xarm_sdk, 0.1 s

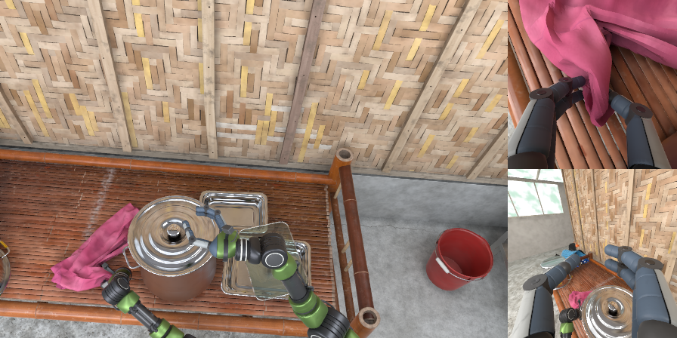R 450 495 694, 59 81 4, 81 -59 0, 35, tips 0 -27 146, 12 26 147, -12 26 146. L 526 862 22, 24 51 -83, 86 -50 -6, 16, tips 0 15 146, 12 -18 147, -12 -18 147. Camera -176 384 1783, 60 -3 -80, 4 -100 7
right.set_servo_cartesian([450.1, 495.3, 694.4, -5.3, -87.7, -121.0])
right.set_gripper_position(238)
right.move_thumb(0.0, -26.7, 145.8)
right.move_index(11.5, 25.8, 146.9)
right.move_middle(-11.5, 25.5, 146.2)
left.set_servo_cartesian([525.8, 861.8, 22.1, -175.8, -34.1, 57.6])
left.set_gripper_position(111)
left.move_thumb(0.0, 15.5, 145.8)
left.move_index(11.5, -18.1, 147.2)
left.move_middle(-11.5, -18.0, 146.7)

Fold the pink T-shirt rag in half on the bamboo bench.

right.set_servo_cartesian([450.1, 495.2, 694.1, -5.5, -87.7, -120.8])
right.set_gripper_position(235)
right.move_thumb(0.0, -26.4, 145.7)
right.move_index(11.5, 26.5, 146.6)
right.move_middle(-11.5, 25.8, 146.6)
left.set_gripper_position(41)
left.move_thumb(0.0, 9.5, 145.8)
left.move_index(11.5, -12.1, 147.2)
left.move_middle(-11.5, -13.0, 146.7)
